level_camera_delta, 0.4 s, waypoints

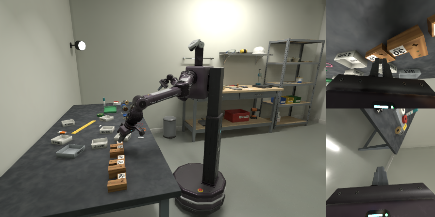R -53 310 2152, -64 73 25, -62 -68 39, 0. L -257 451 995, -50 83 26, -47 -1 -88, 9. Base. Camera 1359, 0 25 97, 100 0 0

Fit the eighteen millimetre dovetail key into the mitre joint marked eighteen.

R500500500 L502510499500500500491 B500500500
